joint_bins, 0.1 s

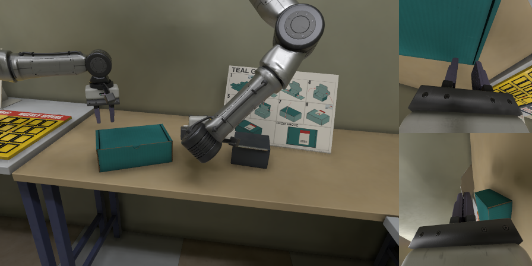R joints -44 35 -65 86 -114 -89 45, -56 -223 140, 98 -5 -21, -21 1 -98, 0. L joints -7 28 -81 122 -3 -93 94, 50 61 132, 0 0 -100, -21 98 0, 30. Torso joints 605. Base. Camera -771 -122 457, 90 -14 -42, -13 -99 5

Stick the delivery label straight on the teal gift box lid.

131 123 125 129 124 135 120 0 128 128 128 128 128 128 128 82 128 128 128 128
